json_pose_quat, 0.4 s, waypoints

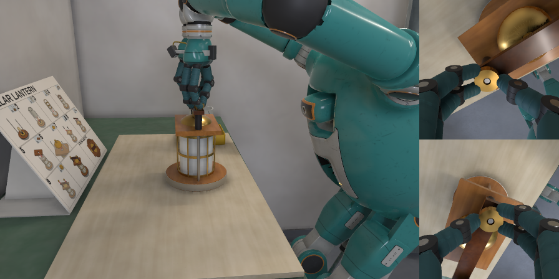R 488 -71 243, -1 0 -100, -90 -43 1, 17, tips 0 -17 145, 12 16 147, -12 16 146. L 484 63 244, 0 0 -100, -59 -81 0, 17, tips 0 17 144, 12 -17 146, -12 -16 145. Base. Camera 549 830 403, -11 -94 -31, -99 11 1
{"right": {"position": [0.488, -0.071, 0.243], "rotation": [0.002, 0.847, -0.532, -0.002], "gripper": 0.017, "thumb": [0.000, -0.017, 0.145], "index": [0.012, 0.016, 0.147], "middle": [-0.012, 0.016, 0.146]}, "left": {"position": [0.484, 0.063, 0.244], "rotation": [0.000, -0.951, 0.309, 0.002], "gripper": 0.017, "thumb": [0.000, 0.017, 0.144], "index": [0.012, -0.017, 0.146], "middle": [-0.012, -0.016, 0.145]}, "base": [0.000, 0.000, 0.000]}

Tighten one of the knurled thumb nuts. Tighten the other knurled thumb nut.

{"right": {"position": [0.489, -0.073, 0.243], "rotation": [0.006, 0.756, -0.655, 0.000], "gripper": 0.002, "thumb": [0.000, 0.019, 0.122], "index": [0.012, -0.013, 0.132], "middle": [-0.012, -0.011, 0.133]}, "left": {"position": [0.485, 0.065, 0.245], "rotation": [0.000, -0.895, 0.447, 0.001], "gripper": 0.002, "thumb": [0.000, -0.021, 0.119], "index": [0.012, 0.015, 0.129], "middle": [-0.012, 0.012, 0.131]}}
